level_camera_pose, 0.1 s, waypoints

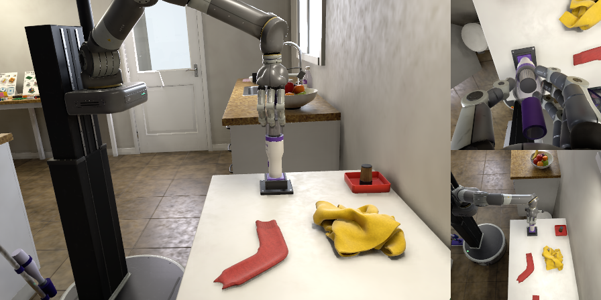R 144 248 1135, 0 100 -4, -28 -4 -96, 51, tips 0 -33 175, 30 25 178, 0 41 178, -30 26 177. Camera 496, -2 29 96, 100 7 0
R536562534500600496472496404051t500500500i500500500m500500500r500500500

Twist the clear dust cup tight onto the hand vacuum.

R537563533498600496424496435036t500524492i500490497m500477494r500489496
